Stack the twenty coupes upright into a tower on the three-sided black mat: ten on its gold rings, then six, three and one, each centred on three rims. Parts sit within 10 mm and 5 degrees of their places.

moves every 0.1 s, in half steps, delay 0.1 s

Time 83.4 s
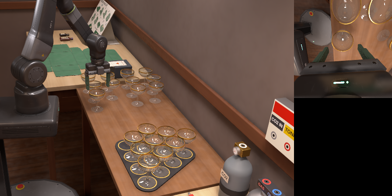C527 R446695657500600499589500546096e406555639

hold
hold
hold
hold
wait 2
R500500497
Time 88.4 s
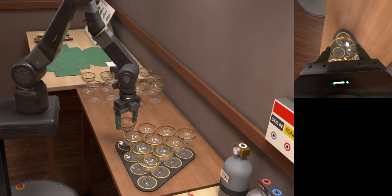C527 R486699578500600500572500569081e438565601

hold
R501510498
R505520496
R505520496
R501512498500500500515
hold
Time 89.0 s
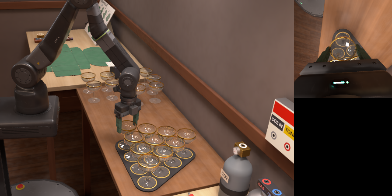C527 R487703577500600500572500569081e441568600

hold
hold
hold
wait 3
R498482499
R499464502
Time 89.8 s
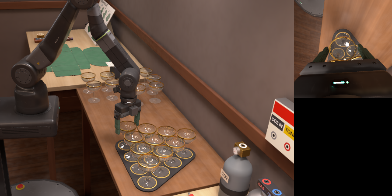C527 R488702577500600500572500569096e440567600

R498446516
R500440534
R503444561
R506458585500496500500
R507472601500494500500
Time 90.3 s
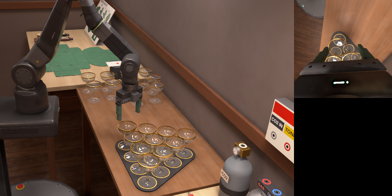C527 R489689589500600500571500570096e430560607

R506480605500494500500
R507488608500492500500
R508494606500492500500
R508496606503492500500
R506498605503492500500
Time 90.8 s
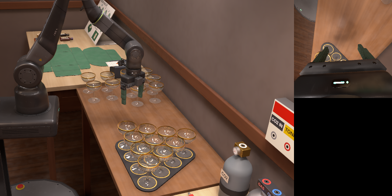C527 R491686618500600499566500575096e428560620

R506500605500492500500
R508500606500492500500
R508498606503492500500
R508500603503492500500
R508502603500492500500
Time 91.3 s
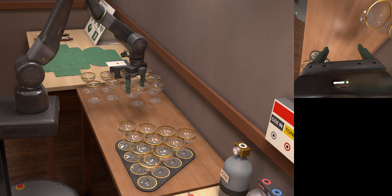C527 R494686646500600500561500579096e429563633

R508504603500492500500
R508510603503494500500
R507516601503494500500
R505526587500492500500
R504532567500494500500
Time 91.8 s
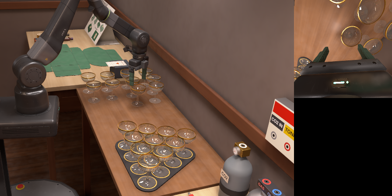C527 R497690673500600499555501583096e432570648

R502532538503496500500
R500526517503496500500
R499514504
hold
hold
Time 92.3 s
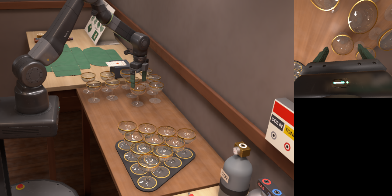C527 R497696679500600500553500585096e435574652

hold
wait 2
R499498494
hold
R498498496
hold
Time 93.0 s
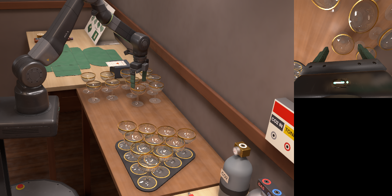C527 R497696678500600500553500585096e435574652

hold
R498520499
R500542497
R500542497
R498526499500500500481
R498512499
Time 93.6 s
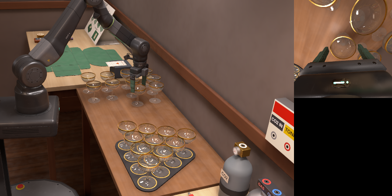C527 R497704678500600500553500585096e438577654

R498506499
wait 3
R498500499500500500495
hold
hold
R498482499500500500506
R499462494
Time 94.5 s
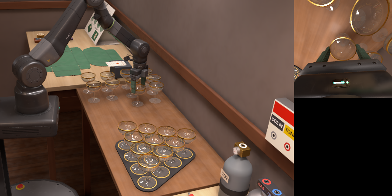C527 R497705678500600500553500585082e438577654

R501440478
R504426456
R505428430
R508440410
R509454401
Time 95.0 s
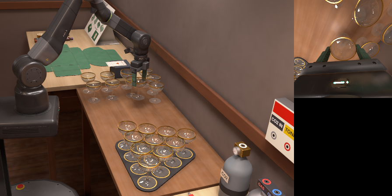C527 R498689667500600500553500585082e432568643

R510462396
R509468394
R510472392
R510474392
R510476392
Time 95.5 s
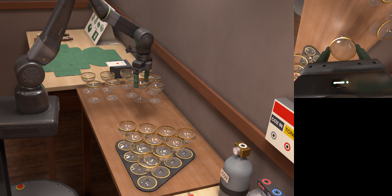C527 R501679637500600500553500585082e430562628

R510476392
R510478392
R510478392
R509478394
R509476394
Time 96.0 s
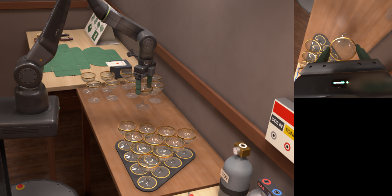C527 R504674611500600500553500585082e430560615

R509476394
R510478392
R509478394
R511478395
R511478395
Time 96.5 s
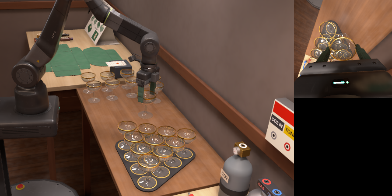C527 R507669582500600500553500585082e432561603

R509478394
R509478394
R509482394
R509488394
R510496392
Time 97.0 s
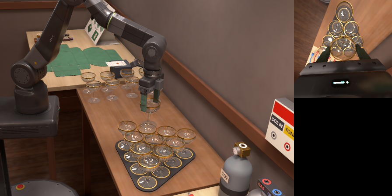C527 R510664553500600500553500585082e436566590

R510508396
R507526414
R504540439
R501540467
R499530487
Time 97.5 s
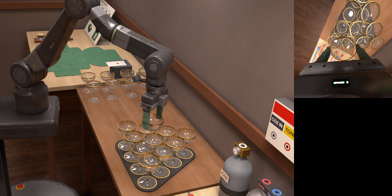C527 R512670530499600500553500585082e443574579

R498516499
hold
hold
hold
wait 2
R497496505
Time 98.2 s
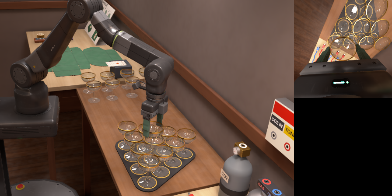C527 R512674529500600500553500585082e444575579

hold
hold
hold
R498508503
R498520503
R499520502
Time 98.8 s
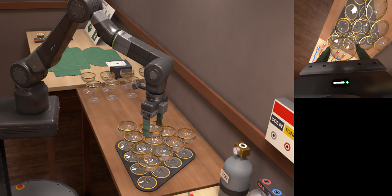C527 R512675530500600500553500585082e445576579

R499512502500500500515
hold
hold
hold
hold
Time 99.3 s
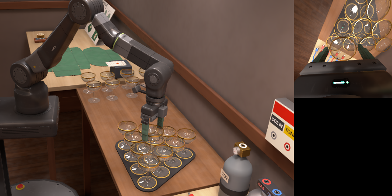C527 R512678530500600500553500585097e445576578

hold
R497480500
R497460505
R497444522
R498442545
R498454575500494497500
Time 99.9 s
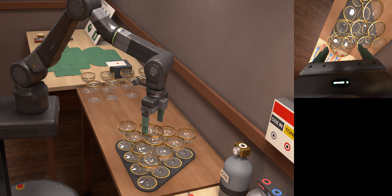C527 R512666536500600500553500585097e442572582

R499474602500488497500
R498492614498480499500
R498504616500474497500
R498510616500470497500
R497512615498470496500
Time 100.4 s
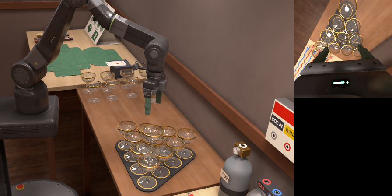C527 R513666563502600499536500593097e436564597

R498516616498470496500
R498516616501470496500
R500518615501470496500
R498516614501470496500
R498516614501470496500
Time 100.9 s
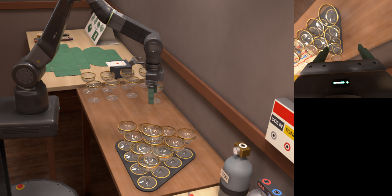C527 R513671594506600499508501600097e433562610

R498518614501470496500
R500518615501470496500
R498518616502472497500
R497516615502472497500
R498516614502470497500
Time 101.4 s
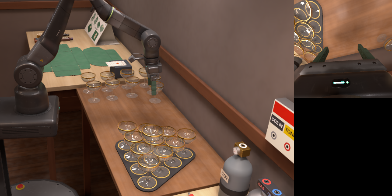C527 R513676628510600502478500598097e433563622

R498516614502470497500
R500518615502470497500
R500518615502470497500
R500518615502470497500
R501520613502470497500
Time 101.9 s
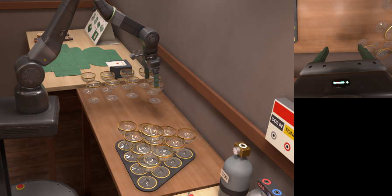C527 R514681656511599505455500589097e435567636

R503524613502470497500
R510530610503472495500
R514536605505472496500
R520540590504472498500
R526542570502476497500
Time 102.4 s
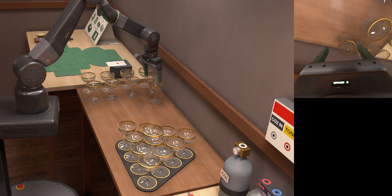C527 R517690685512599510433500574097e440577651

R525536545502482497500
R518526523503488500500
R510510507
R503502500
R500496497501500498500
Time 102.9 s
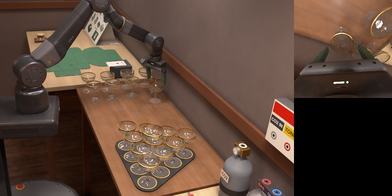C527 R522696691511599513426500567097e445584655

R500498497
hold
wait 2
R498498496
R499498494
hold
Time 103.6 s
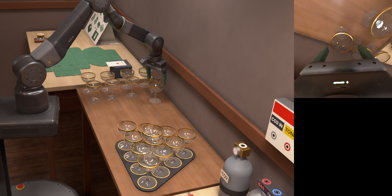C527 R522696691512599513426500567097e445584655

hold
hold
R498520496
R498540496
R498540496
R498526499500500500480
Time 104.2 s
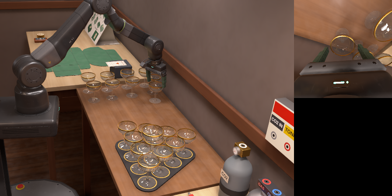C527 R522702691511599513426500567097e447587656

R497514498
R498506499
R500502497
hold
hold
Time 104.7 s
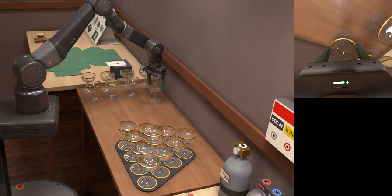C527 R522705691511599513426500567082e448588657

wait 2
R498482496500500500506
R499464492
R504450471
R506448443
R510452416
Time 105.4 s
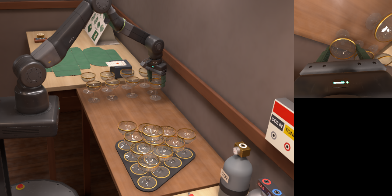C527 R523696684511599513426500567082e446582652

R512456403
R514462397
R515464396
R515468393
R513470392
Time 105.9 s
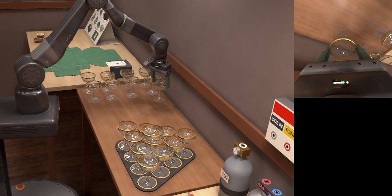C527 R527687658511599513426500567082e445575637

R513472392
R514472394
R514472394
R514472394
R515472393
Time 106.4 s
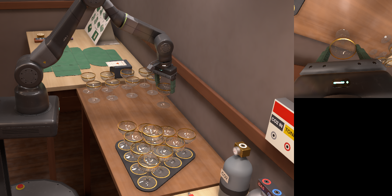C527 R530680629511599513426500567082e445571622

R515472393
R514472394
R514472394
R514472394
R512474393
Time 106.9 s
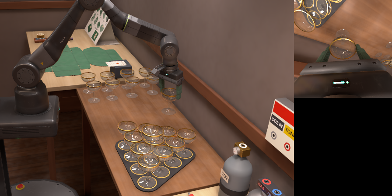C527 R534673600511599513426500567082e447571609

R509476394
R505480393
R499484394
R493490392
R485498394
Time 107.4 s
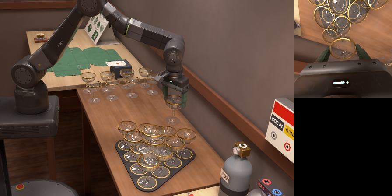C527 R535668571511599513426499567082e449574595

R477506398
R469514412
R468520428
R471518450
R478512472
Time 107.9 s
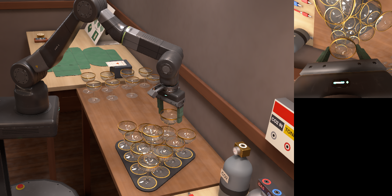C527 R528673549511598513426500567082e448576584

R486504488
hold
hold
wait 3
R497498505
hold
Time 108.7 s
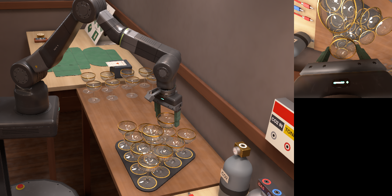C527 R527674548511599513426500567082e448576584

hold
R498496503
hold
R497498500
R495510497
R492520494
R492518494
